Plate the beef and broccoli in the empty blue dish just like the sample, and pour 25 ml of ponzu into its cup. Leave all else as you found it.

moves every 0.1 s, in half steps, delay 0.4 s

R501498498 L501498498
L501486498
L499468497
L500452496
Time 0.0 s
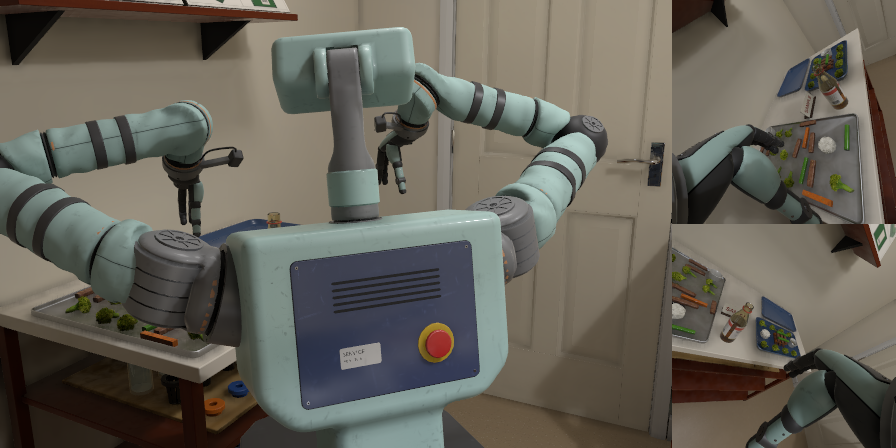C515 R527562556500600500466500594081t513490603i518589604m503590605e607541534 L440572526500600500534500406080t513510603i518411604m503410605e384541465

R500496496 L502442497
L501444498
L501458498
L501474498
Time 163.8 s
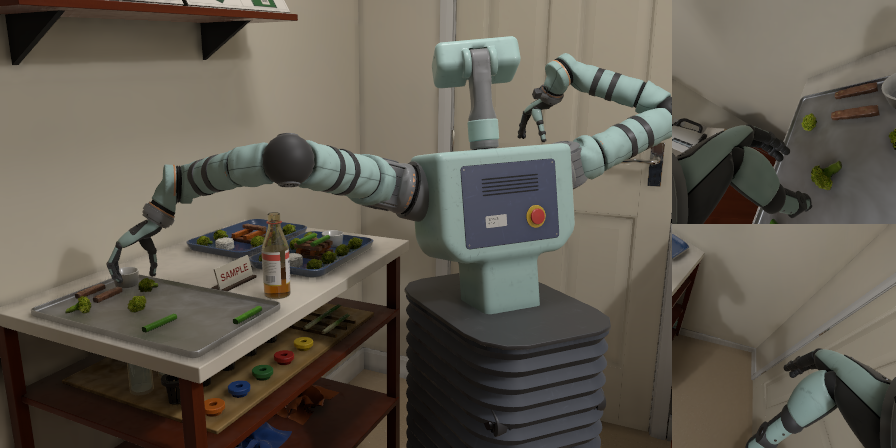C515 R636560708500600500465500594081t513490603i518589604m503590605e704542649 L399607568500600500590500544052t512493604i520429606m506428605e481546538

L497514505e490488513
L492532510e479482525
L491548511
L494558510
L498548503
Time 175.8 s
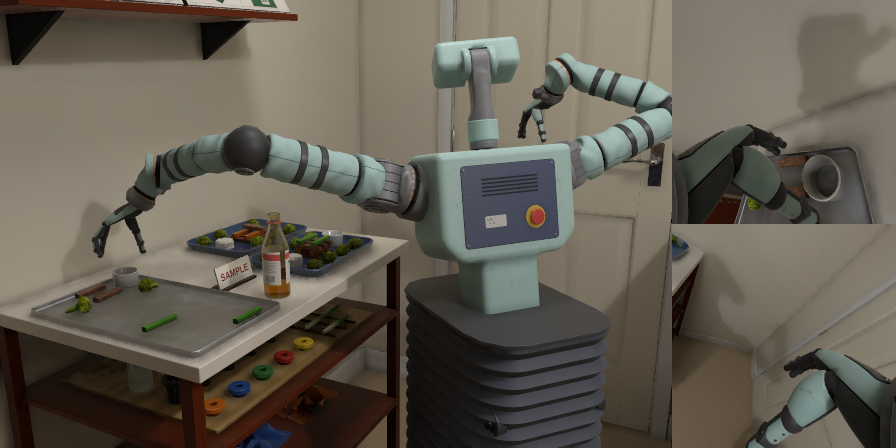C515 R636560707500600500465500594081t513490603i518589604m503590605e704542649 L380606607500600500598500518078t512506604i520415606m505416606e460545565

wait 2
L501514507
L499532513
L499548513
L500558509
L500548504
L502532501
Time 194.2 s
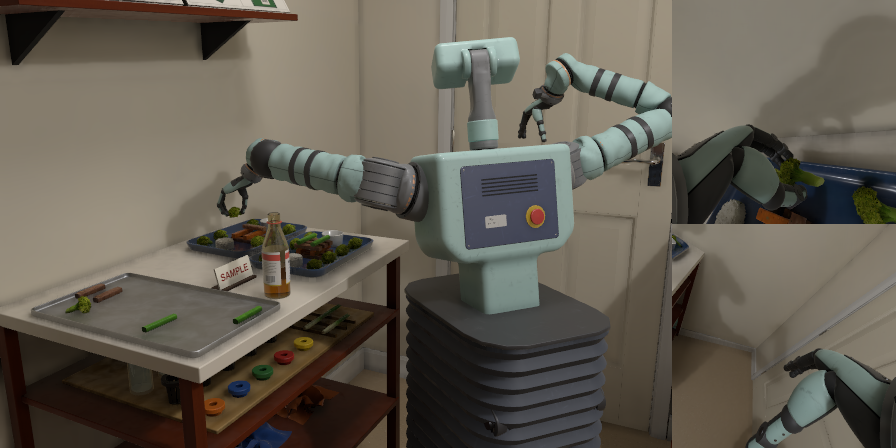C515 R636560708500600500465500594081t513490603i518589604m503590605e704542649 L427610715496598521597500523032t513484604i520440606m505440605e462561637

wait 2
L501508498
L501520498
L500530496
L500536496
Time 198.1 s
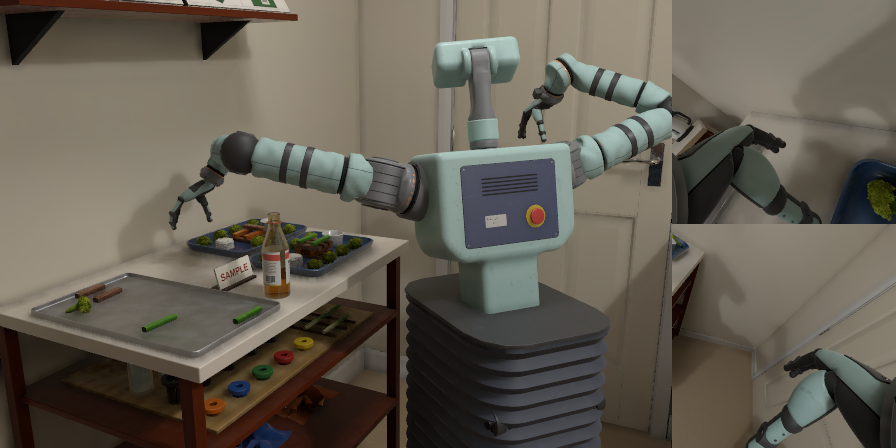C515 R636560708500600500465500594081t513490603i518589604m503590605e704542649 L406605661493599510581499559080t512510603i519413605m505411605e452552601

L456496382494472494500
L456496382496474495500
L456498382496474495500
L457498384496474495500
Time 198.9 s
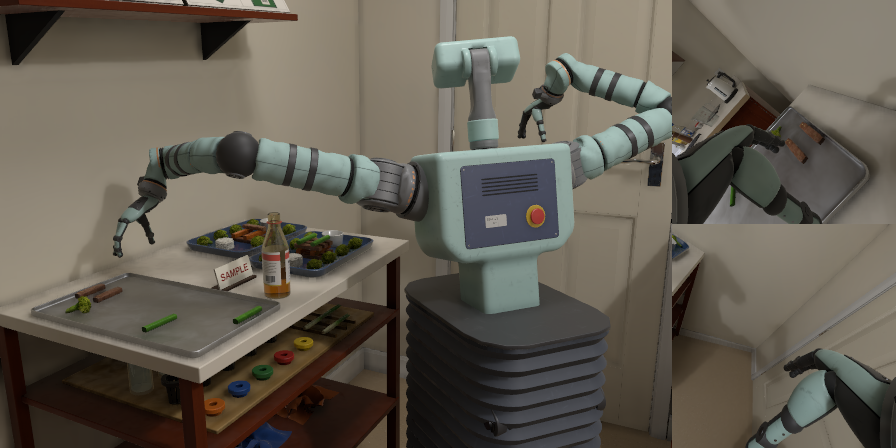C515 R636560707500600500465500594081t513490603i518589604m503590605e704542649 L385605608499600502549499587080t512511603i520411604m505411605e454550580

L496512486
L500502496
hold
hold
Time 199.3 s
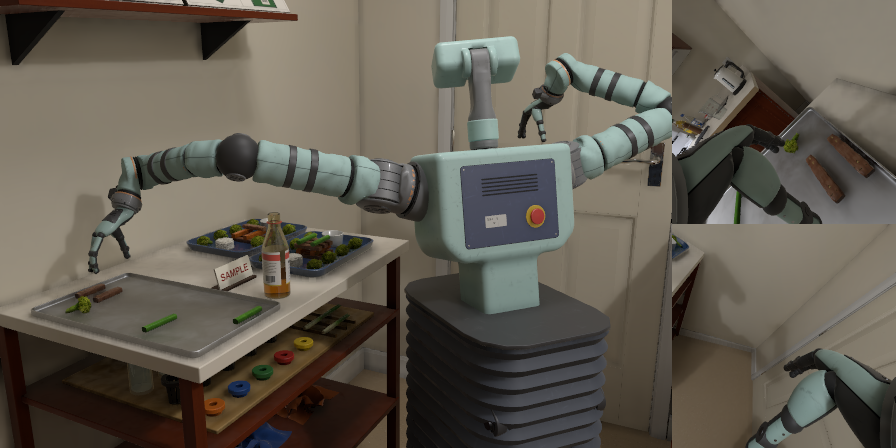C515 R636560707500600500465500594081t513490603i518589604m503590605e704542649 L378608591501600501542499591080t512511603i520411604m505411605e454550578

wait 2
L504496500
hold
L504496500
hold
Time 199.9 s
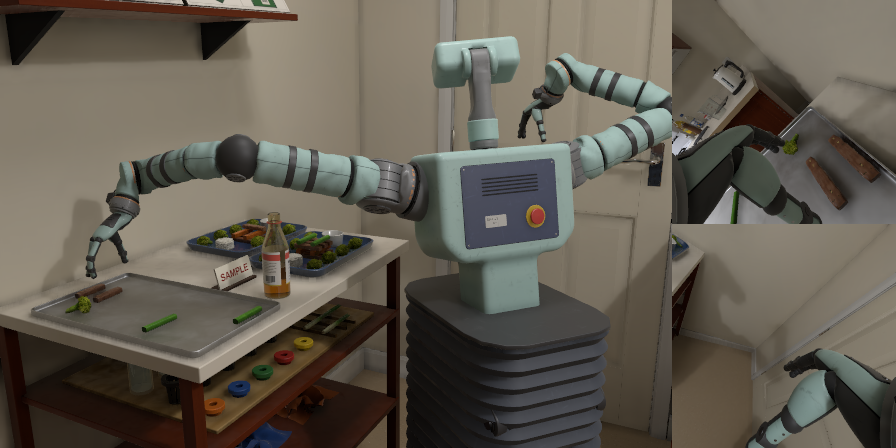C515 R636560707500600500465500594081t513490603i518589604m503590605e704542649 L378610590500600500542500591080t512511603i520411604m505411605e454551578

hold
hold
hold
hold
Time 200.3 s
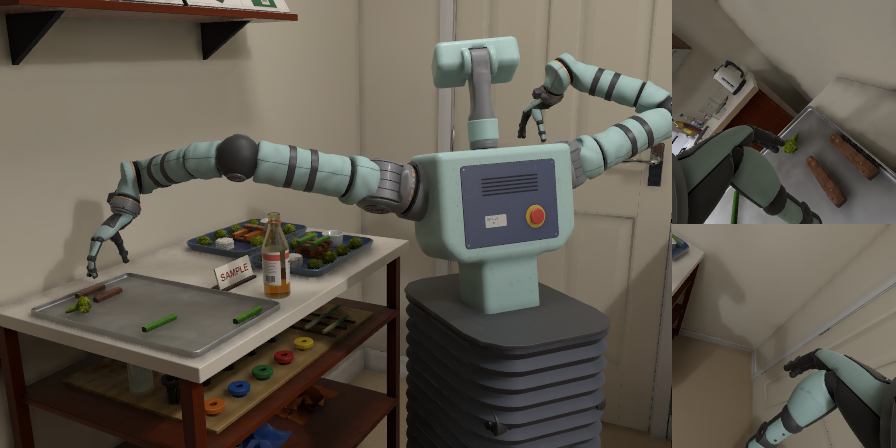C515 R636560708500600500465500594081t513490603i518589604m503590605e704542649 L378610590500600500542500591080t512511603i520411604m505411605e454551577

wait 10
L495514502
L488534505
L487550507
L491556504502498501500
L497548501
L500530500
L501512498
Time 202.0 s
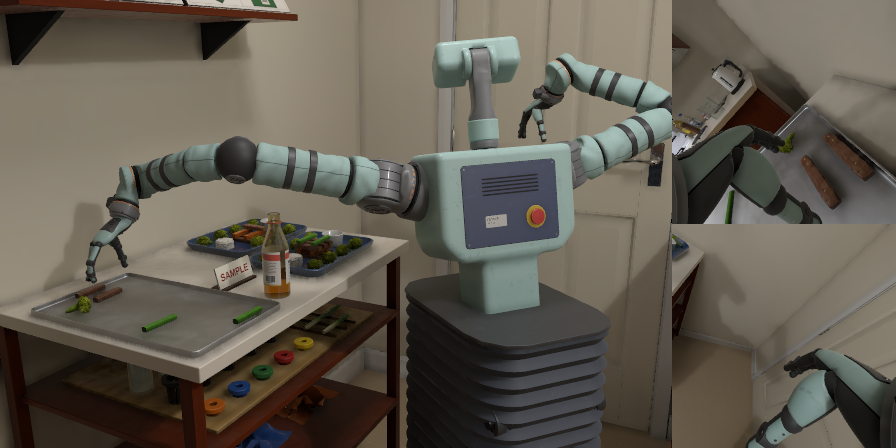C515 R636560707500600500465500594081t513490603i518589604m503590605e704542649 L377614591500600500542500591080t512511603i520411604m505411605e453553580

hold
hold
Lt500491502i500505501m500504501
Lt500489502i500510501m500510501
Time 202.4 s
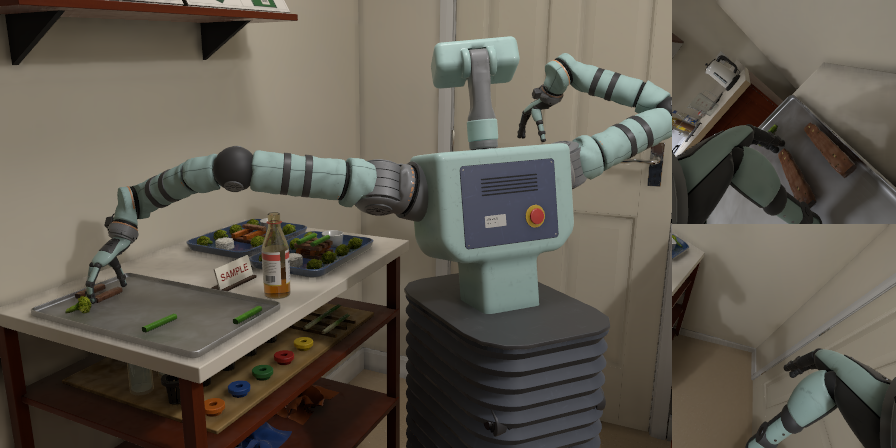C515 R636560708500600500465500594081t513490603i518589604m503590605e704542649 L375625592500600501541499591080t512511603i520411604m505411605e451558584

Li500513500m500513500
L503498499t500494500i500506500m500512500
Lt500496501i500499501m500497500
Lt501494501i500499501
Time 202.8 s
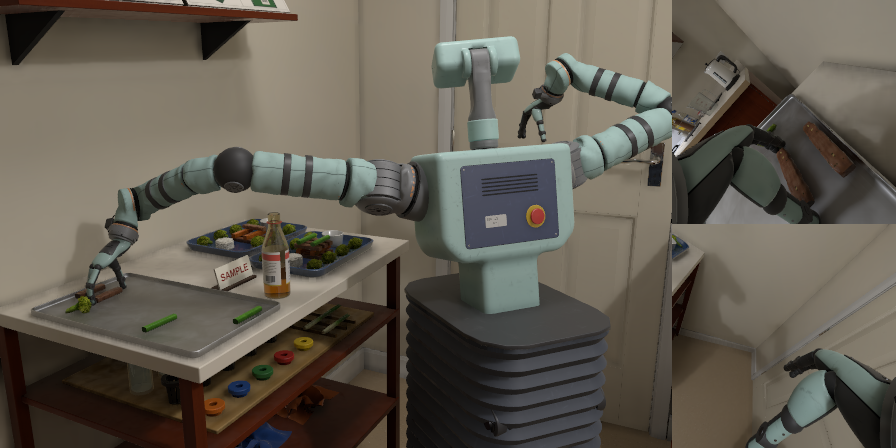C515 R636560708500600500465500594081t513490603i518589604m503590605e704542649 L375625592500600501541499591080t512506604i520415605m505412605e451558585

Lt500492501i500502500m500498500
Li500505500m500502500
Li500506500
hold
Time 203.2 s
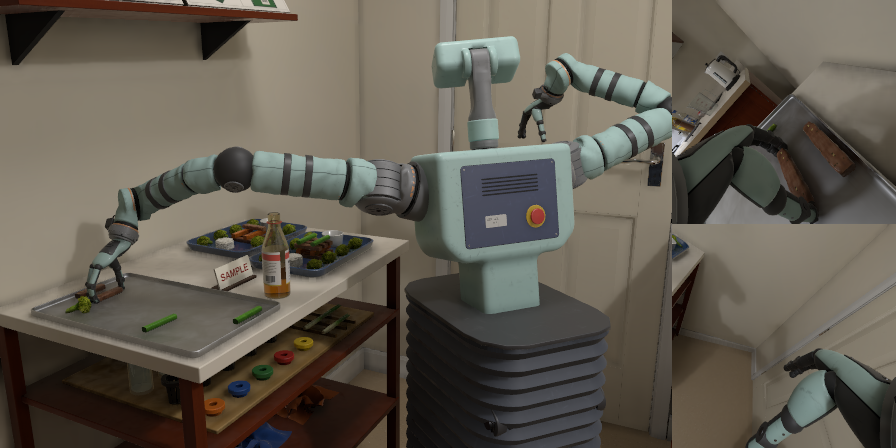C515 R636560708500600500465500594081t513490603i518589604m503590605e704542649 L375625592500600501541500591071t512502604i520418606m505418605e451558585

Li500504501
L503494499
L503472499
L503446502500502500500
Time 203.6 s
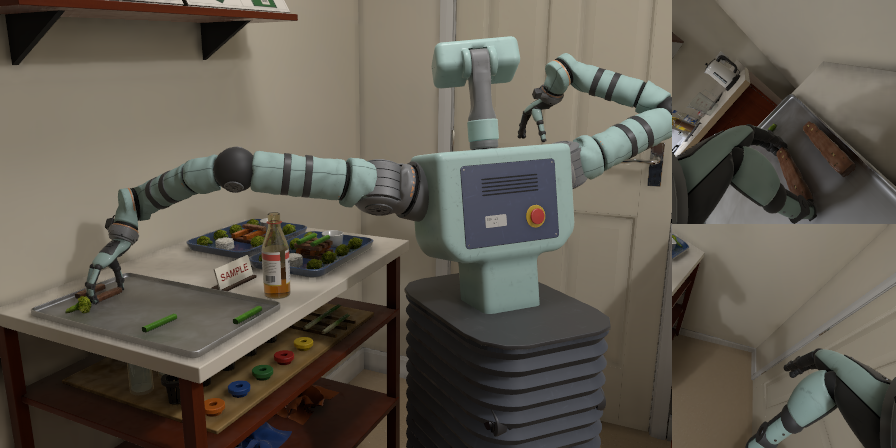C515 R636560707500600500465500594081t513490603i518589604m503590605e704542649 L375625592500600501541499591070t512500605i520419605m505417605e451558585

L517424523500510500500
L532414550500520500500
L547428576500534500500
L558454597500548500500
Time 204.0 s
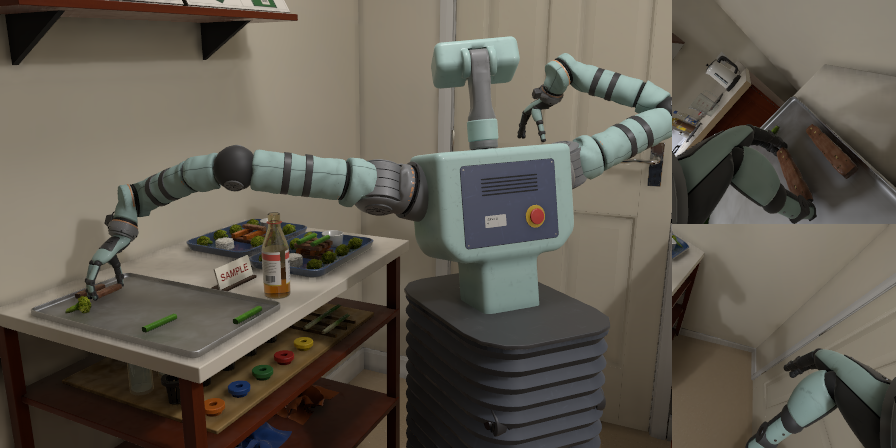C515 R636560708500600500465500594081t513490603i518589604m503590605e704542649 L375621592500600501541499591069t512500605i520419605m505418605e451557584

L562474606500554500500
L563486609500556500500t502495500i499505500
L565492610501558498500
L567496610501558498500
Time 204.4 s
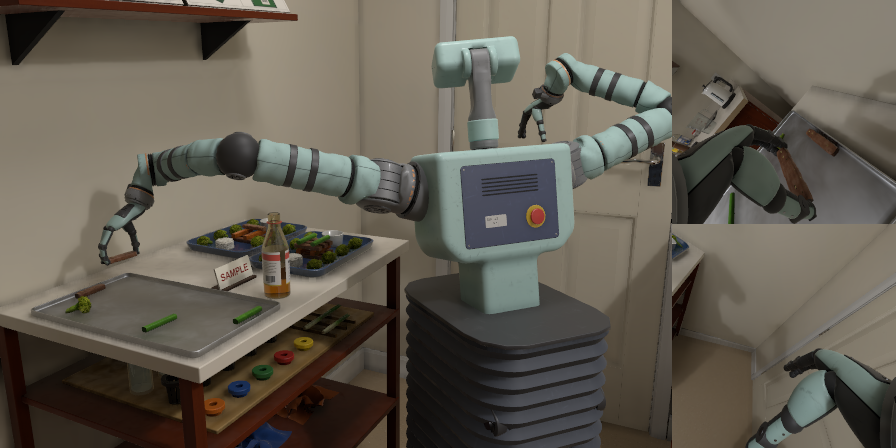C515 R636560707500600500465500594081t513490603i518589604m503590605e704542649 L383606605500600500559500581069t512500605i520419605m505418605e454550577

L567498610501558498500
L566498612501558498500
L566498612503558499500
L567498610503558499500t499494501e493500542
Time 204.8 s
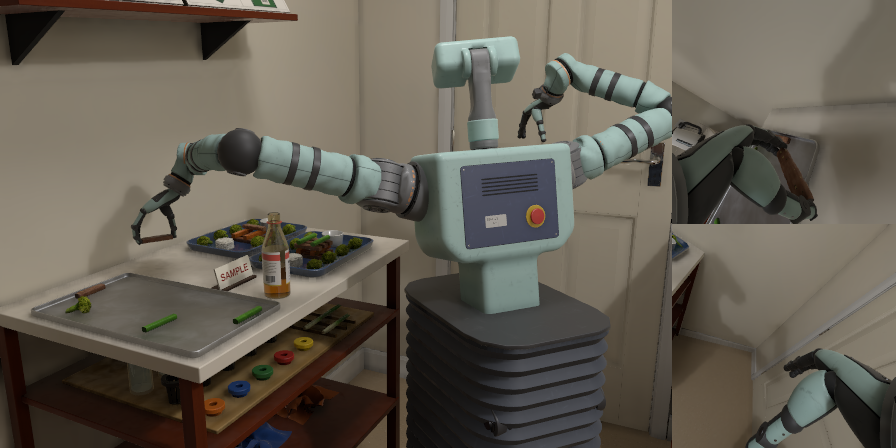C515 R636560708500600500465500594081t513490603i518589604m503590605e704542649 L397604629499600500588501548069t513501604i520419605m505418605e455548576

L567498610501558498500
L567496610500558500500
L567498610500558500500
L565498610501554498500
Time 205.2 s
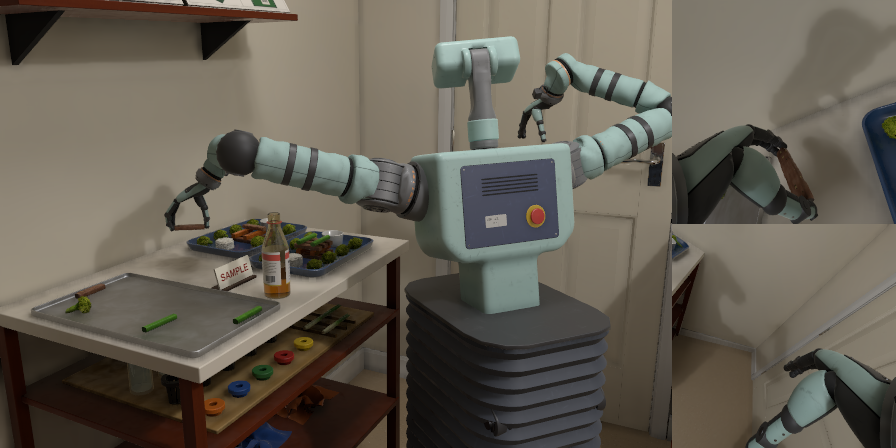C515 R636560708500600500465500594081t513490603i518589604m503590605e704542649 L411604654500600500600500507069t514501604i520419605m505418605e453549581

L559502599503542499500
L551506586503528499500
L536516559501516498500
L520524530
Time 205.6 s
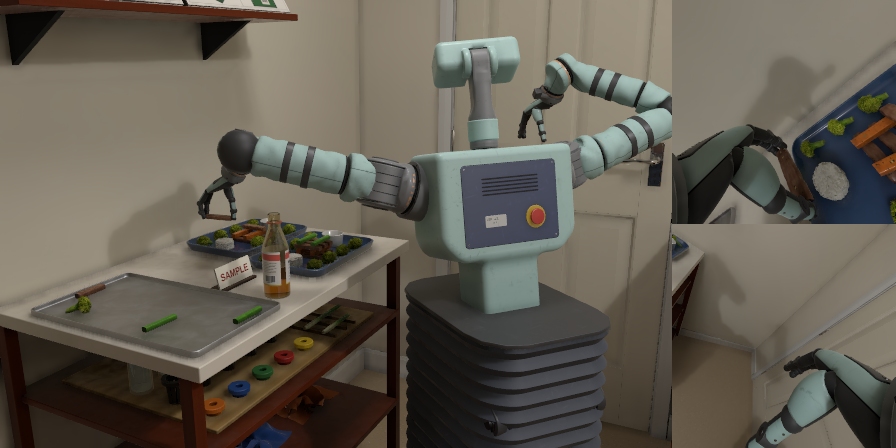C515 R636560708500600500465500594081t513490603i518589604m503590605e704542649 L425603678499600500593500464069t513501604i520419605m505418605e452550593

L509516509
L503504499502500501500
hold
hold
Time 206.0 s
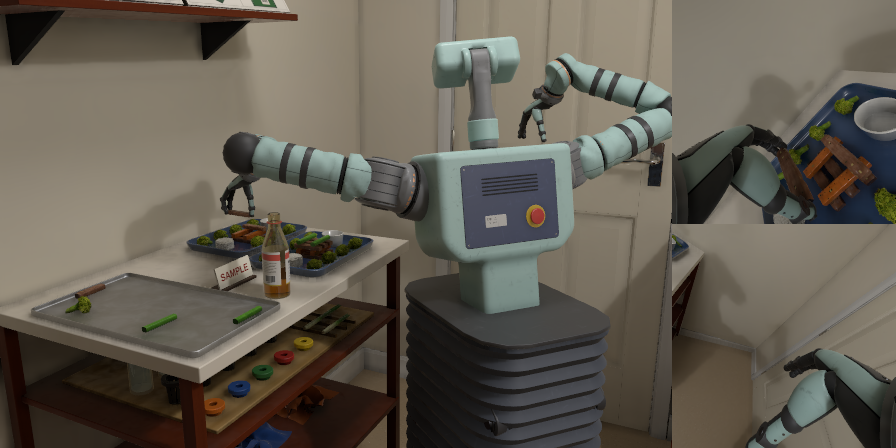C515 R636560708500600500465500594081t513490603i518589604m503590605e704542649 L435606695500600500585500447069t513501604i520419605m505418605e452553607

hold
hold
L499496497
hold
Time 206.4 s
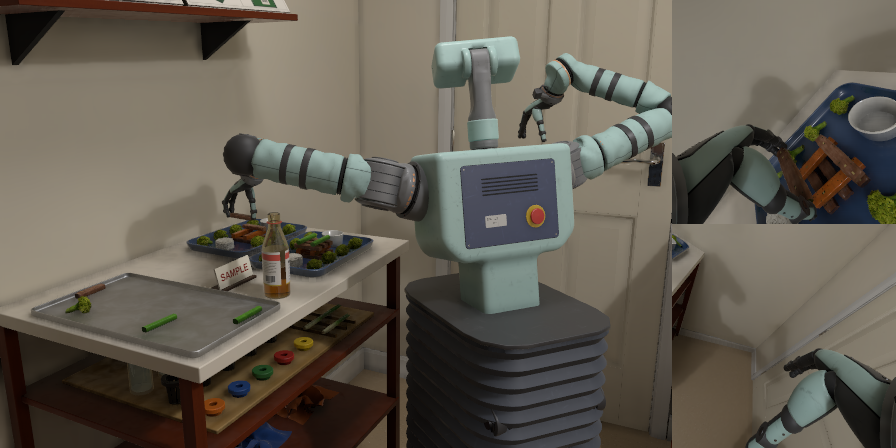C515 R636560708500600500465500594081t513490603i518589604m503590605e704542649 L435608695500600500585500447069t513501604i520419605m505418605e452554608

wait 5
L501506498e503496504
L501516498
L501524498
L501530498
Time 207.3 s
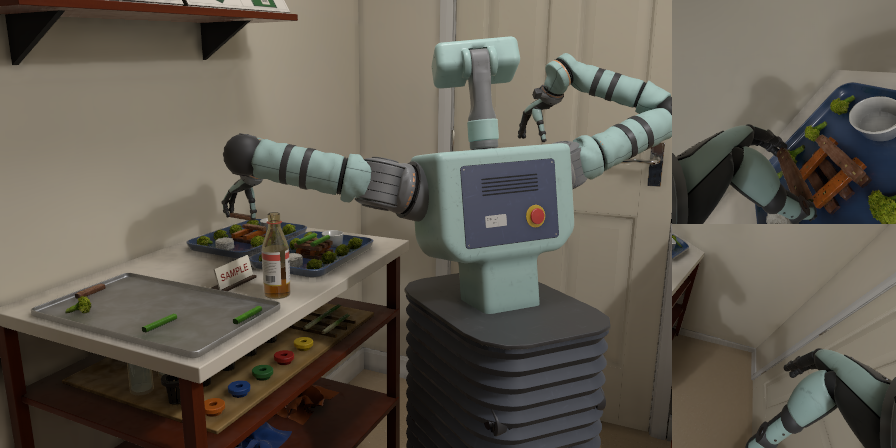C515 R636560708500600500465500594081t513490603i518589604m503590605e704542649 L435608695500600500585500447069t513501604i520419605m505418605e452554608

L501530498
L499524497
L501516498
L501510498t500496500i500503501
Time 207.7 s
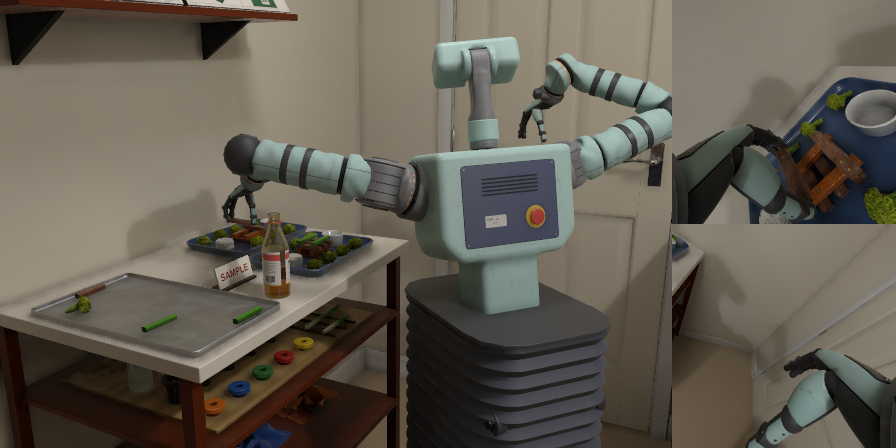C515 R636560708500600500465500594081t513490603i518589604m503590605e704542649 L435613695500600500585500447069t513501604i520419605m505418605e452554608

Lt500499500i500501500m500501500
Lt500501500i500499500m500499500
Lt500501500m500498500
Lt500502500i500498500m500497500
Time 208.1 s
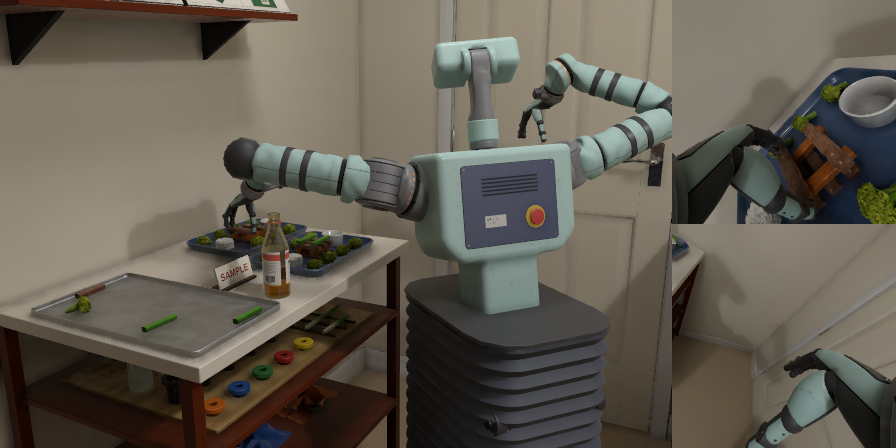C515 R636560708500600500465500594081t513490603i518589604m503590605e704542649 L435618695500600500585500447069t513501604i520419605m505418605e452556609

Lt500502500i500498500m500497500
Lt500504500i500496500m500497500
Lm500499500
Li500499500
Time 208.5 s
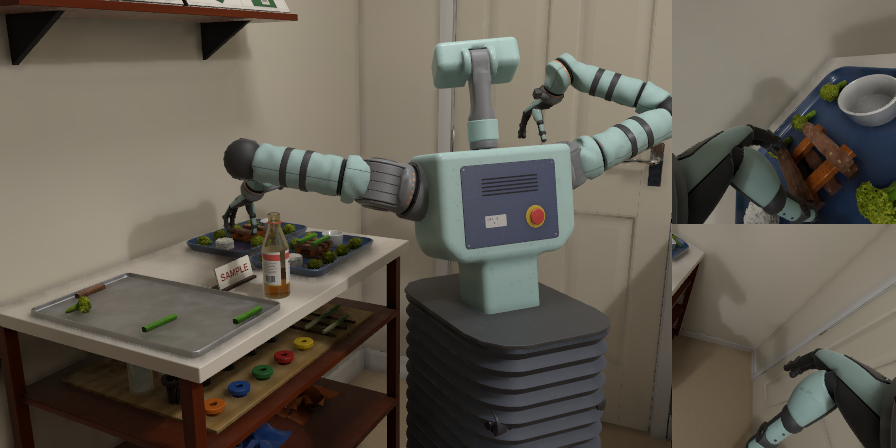C515 R636560708500600500465500594081t513490603i518589604m503590605e704542649 L435619695500600500585500447073t512503604i520418605m505417605e452557609

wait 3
L501474498
L498448492
L480438466501492498500
L459440434501480498500t500502500i500499500m500499500
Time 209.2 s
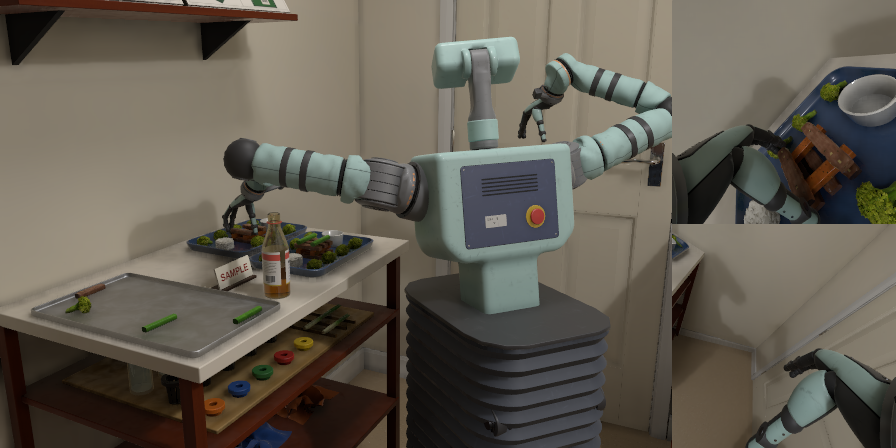C515 R636560708500600500465500594081t513490603i518589604m503590605e704542649 L435618695500600500585500447080t512507604i520414605m505414605e452557609

L445460410504466497500t501504499i500497499m500496500
L436482398505454498500
L431494393505448498500
L433498394505446498500i500499500
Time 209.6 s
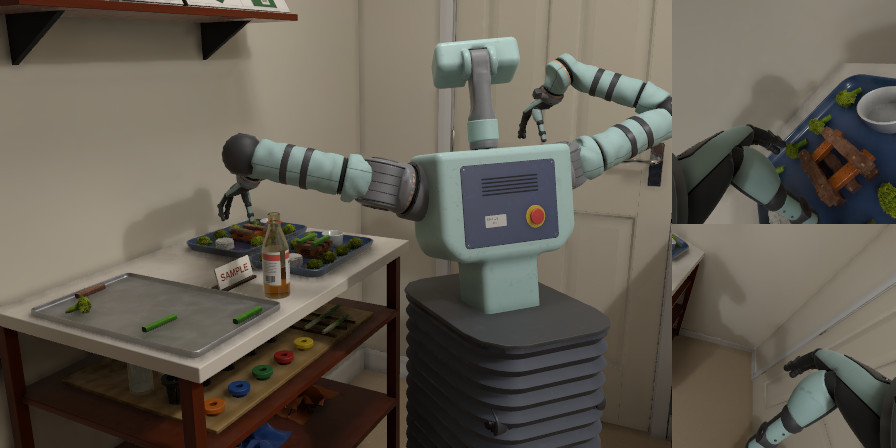C515 R636560708500600500465500594081t513490603i518589604m503590605e704542649 L432608690500600501587500451080t512507604i520414605m505414605e452553605

L433498394507444499500
L433498394506444501500
L435498395506444501500
L434498392506444501500
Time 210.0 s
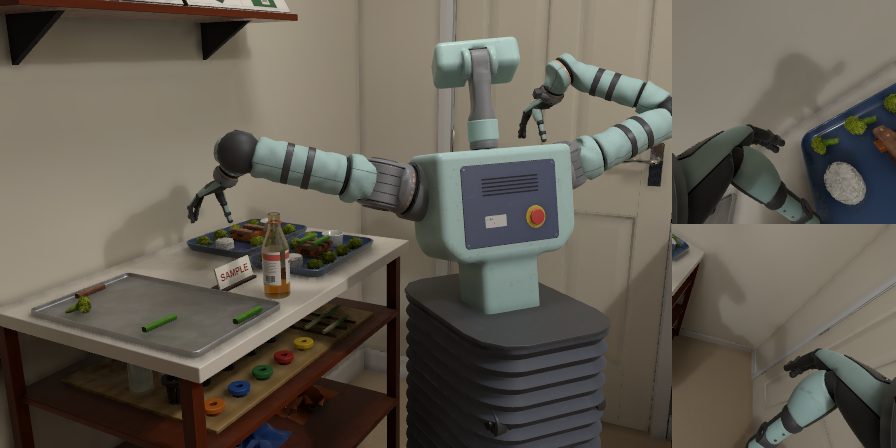C515 R636560707500600500465500594081t513490603i518589604m503590605e704542649 L417605668501600506599500485080t513511603i520411604m505410605e452550590

L435498395505446503500
L435498395503446504500
L435498395504446505500
L435498395504446505500
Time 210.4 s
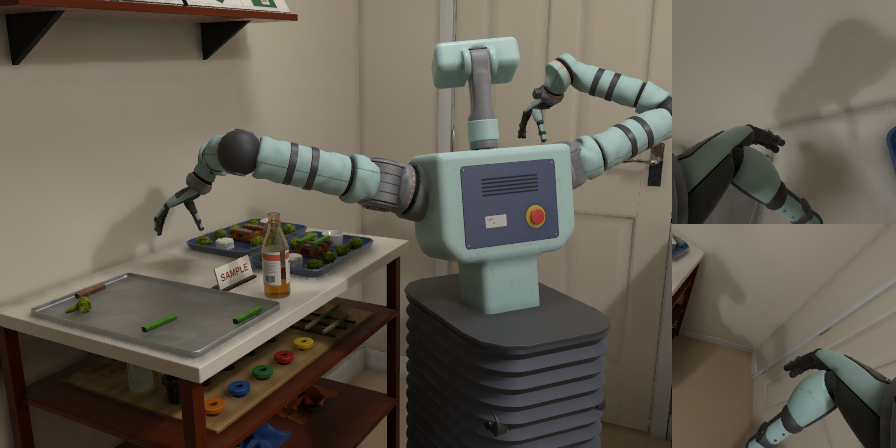C515 R636560708500600500465500594081t513490603i518589604m503590605e704542649 L402605645497599512596499528080t513511603i520411604m505410605e454548579

L435498395504446505500
L437498399503448506500
L442504408502458505500
L452514423500474504500
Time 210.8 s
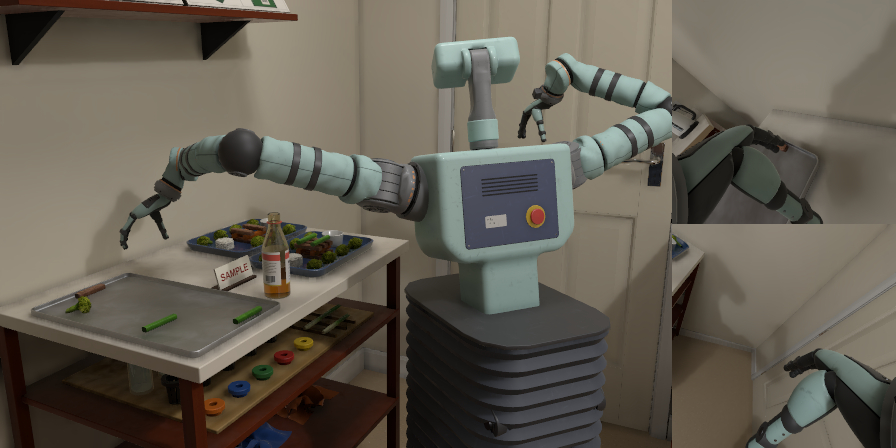C515 R636560708500600500465500594081t513490603i518589604m503590605e704542649 L387605622490599513576499564080t513511603i520411604m505410605e456548574

L467522447501486503500
L483526472499494502500
L495514488
hold
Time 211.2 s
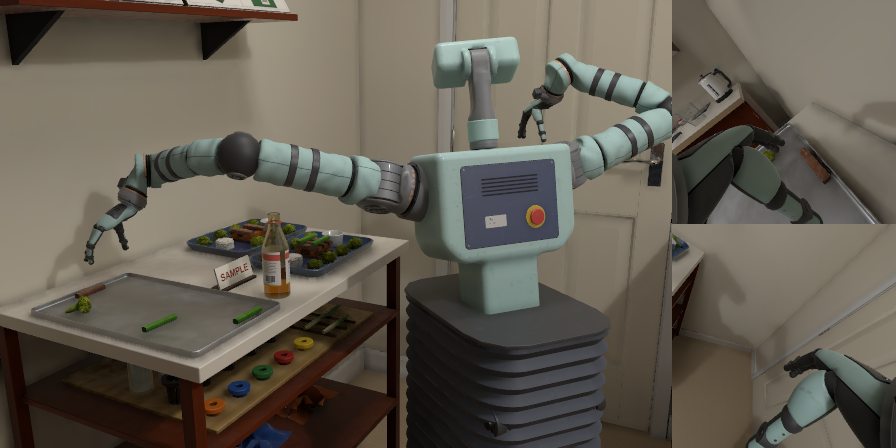C515 R636560707500600500465500594081t513490603i518589604m503590605e704542649 L372606600483598511549499587080t513511603i520411604m505410605e455549576

hold
hold
hold
L502498501
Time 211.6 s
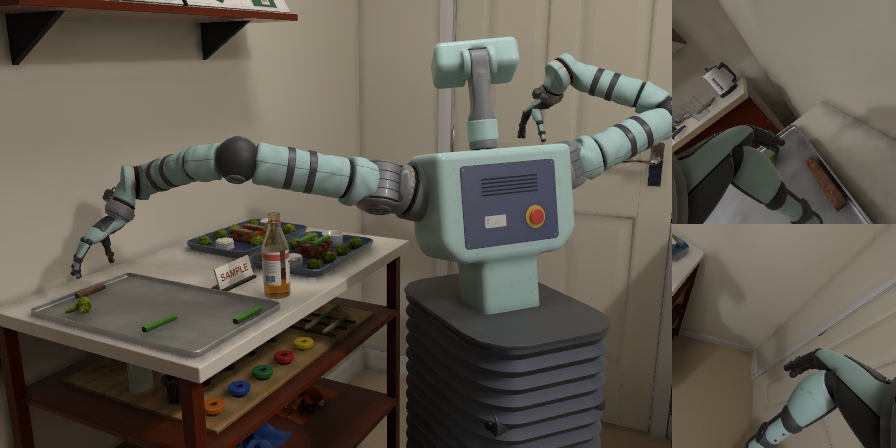C515 R636560708500600500465500594081t513490603i518589604m503590605e704542649 L369611594482598510546500589080t513511603i520411604m505410605e453552578

L503498502
hold
hold
hold
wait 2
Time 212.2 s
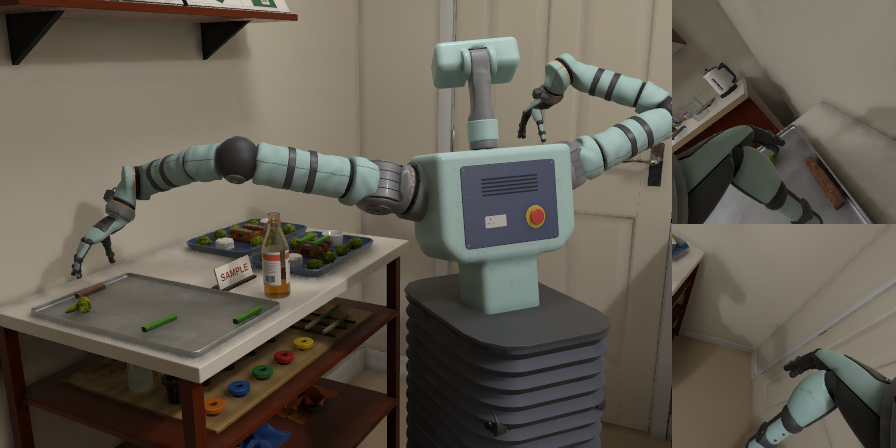C515 R636560708500600500465500594081t513490603i518589604m503590605e704542649 L369611595482598510546500589080t513511603i520411604m505410605e453552578

hold
L491510504
L478526511
L475542511
L481554510
L488546505
L498530499
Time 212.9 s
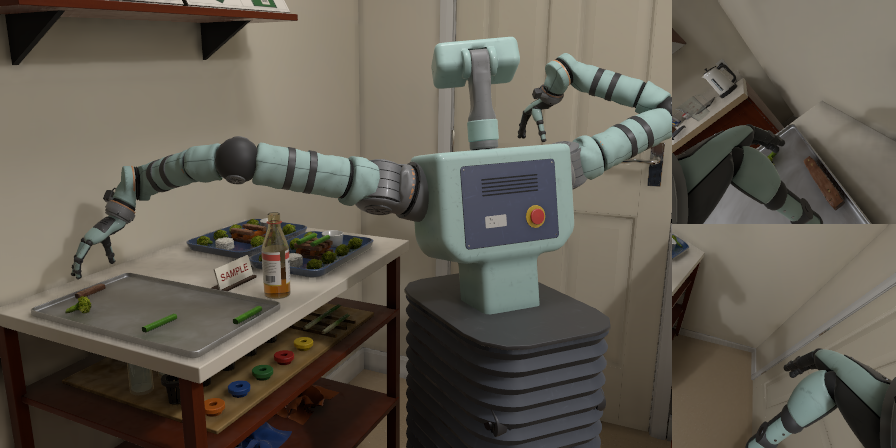C515 R636560707500600500465500594081t513490603i518589604m503590605e704542649 L368612595482598510546500589080t513511603i520411604m505410605e453553580

L504512497
hold
Lt500495501i500509501m499507500
Lt500489501i500515501m499513500
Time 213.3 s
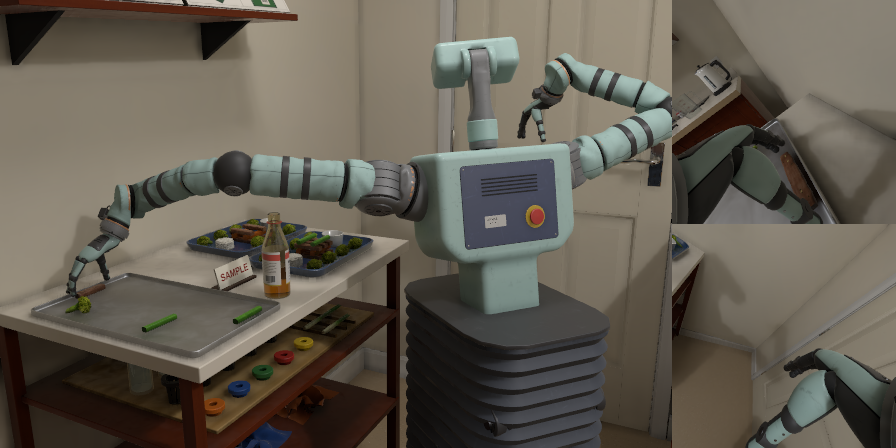C515 R636560708500600500465500594081t513490603i518589604m503590605e704542649 L363623598482598510546500589080t513511603i520411604m505410605e450561588

Lt499487501m499513501
Lt499496500i500502500m500512501
Lt500496501i500501501m500500501
Lt501496501i499504501
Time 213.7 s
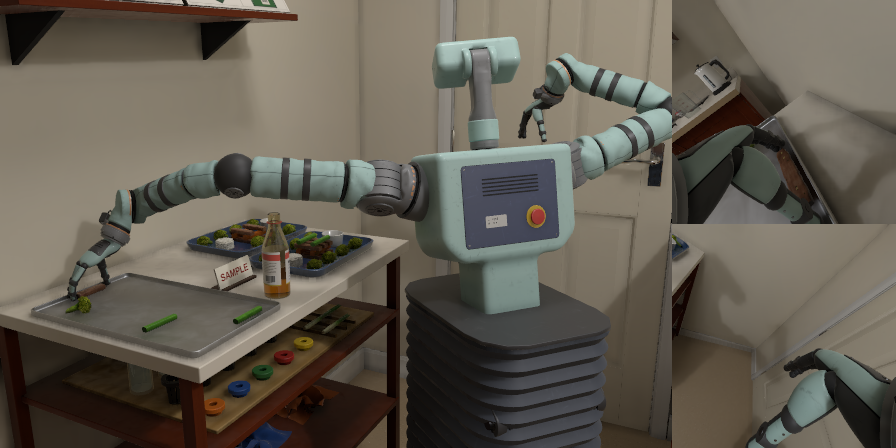C515 R636560707500600500465500594081t513490603i518589604m503590605e704542649 L364625598481598509546500589080t513510604i520413605m506410605e450562588

Lt501493501i499507500m499500500
Lm499502500
Li500505500
hold
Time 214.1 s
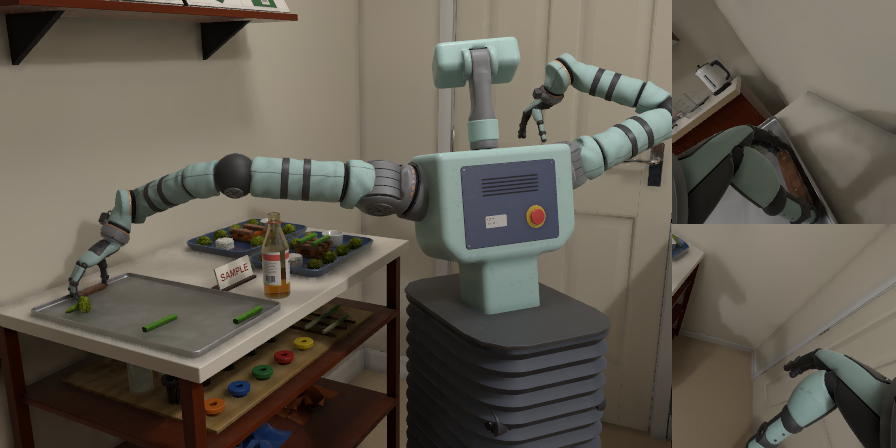C515 R636560707500600500465500594081t513490603i518589604m503590605e704542649 L363625597481598509546501589071t512503604i520420605m506419605e450562588

hold
L500476500
L503450502503502499500
L517426519502508501500
L533414539502514501500
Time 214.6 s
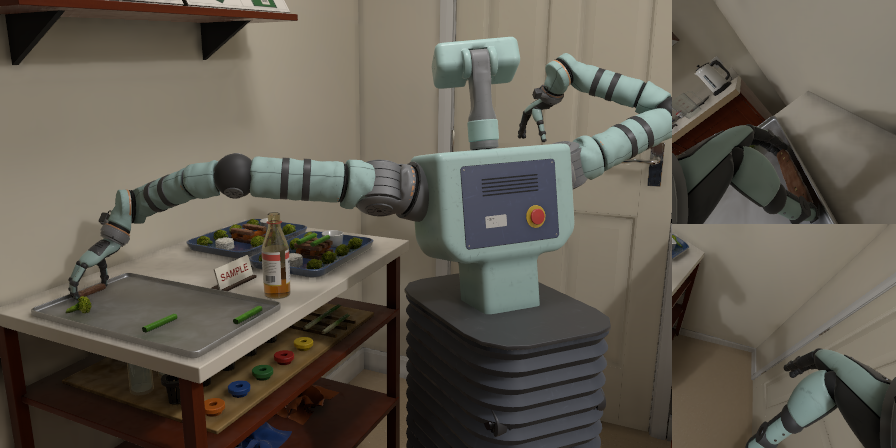C515 R636560707500600500465500594081t513490603i518589604m503590605e704542649 L363625598481598509546501589070t513502604i520421605m506419605e450562588

L552426563500528500500
L565450584500540500500
L569470594501546498500
L572484597501550498500
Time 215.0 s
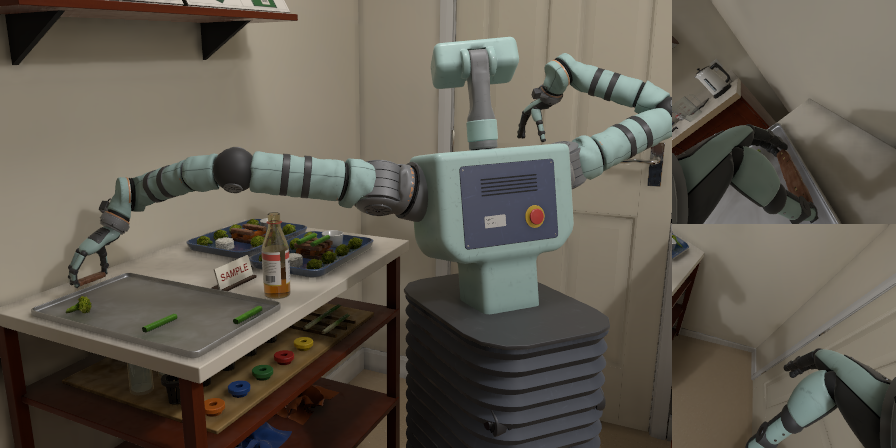C515 R636560708500600500465500594081t513490603i518589604m503590605e704542649 L364616600482598510548500588069t513502604i520421605m505419605e451557585

L572492597500552500500
L573496598501552498500
L572496600501550498500
L572496600501550498500
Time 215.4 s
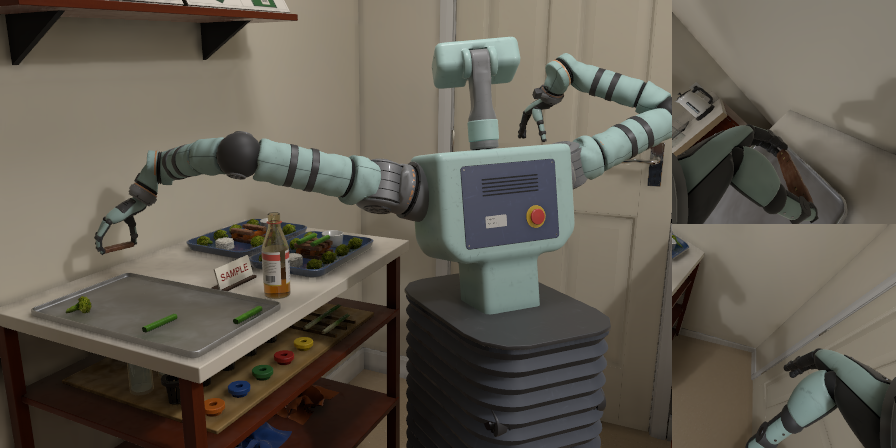C515 R636560707500600500465500594081t513490603i518589604m503590605e704542649 L377604617485598515570500571069t513502604i520421605m505419605e455549576

L574498601501552498500
L573498598501552498500
L572498600501552498500
L572498600503552499500
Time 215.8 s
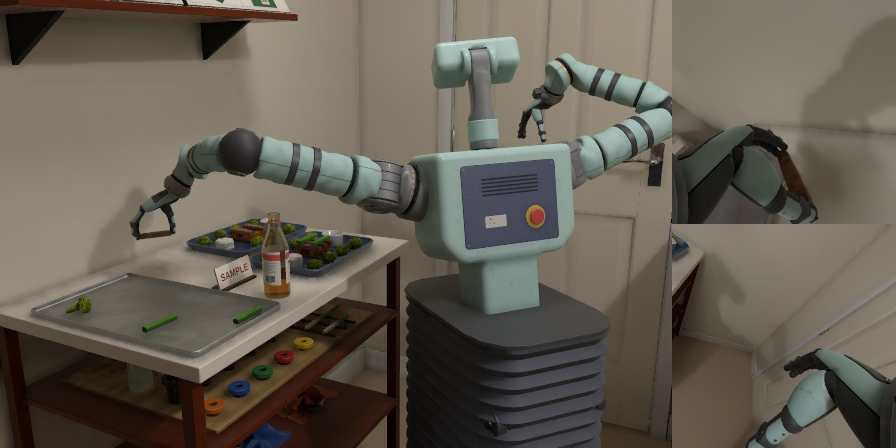C515 R636560707500600500465500594081t513490603i518589604m503590605e704542649 L393604639491598519592501540069t513502604i520421605m505419605e455548575

L573498598502552501500e491506545
L573496598500550500500
L571496599501548498500
L570498596501546498500
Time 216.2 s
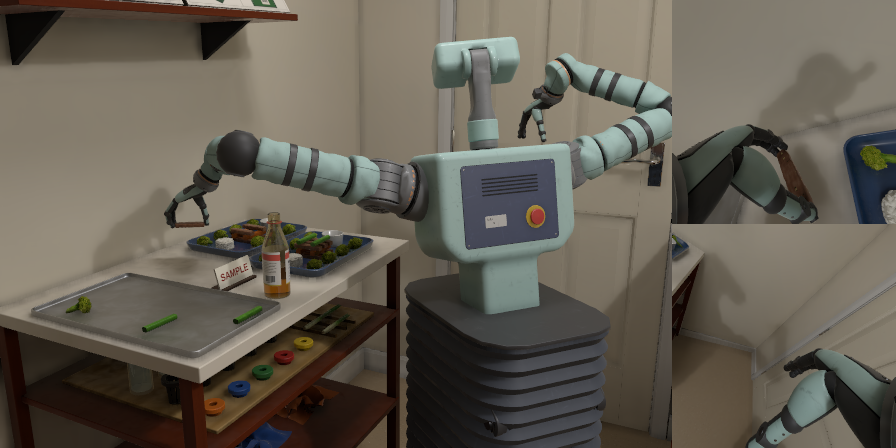C515 R636560708500600500465500594081t513490603i518589604m503590605e704542649 L409603661500598521600500501069t513502604i520421605m505419605e453549581

L565500589502534501500
L555504574502522501500
L537512548
L520520525501504498500t502495501i499505501m501502500
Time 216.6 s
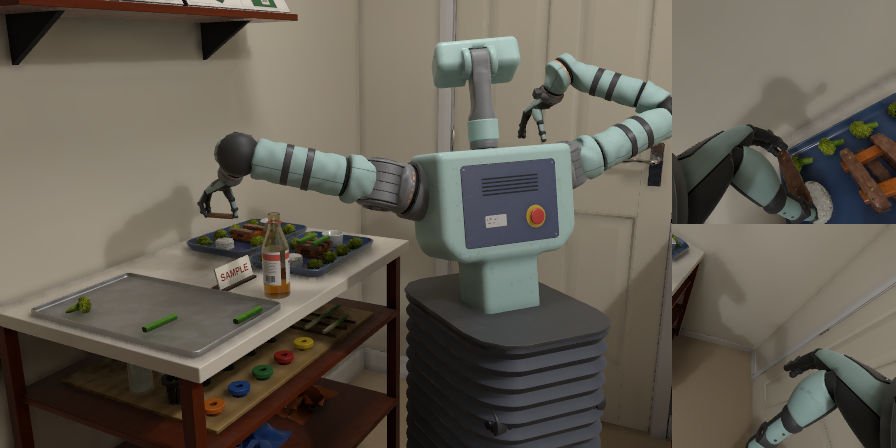C515 R636560708500600500465500594081t513490603i518589604m503590605e704542649 L425603684507598519593500464069t513502604i520421605m505419605e451551592

L510514508
hold
hold
hold
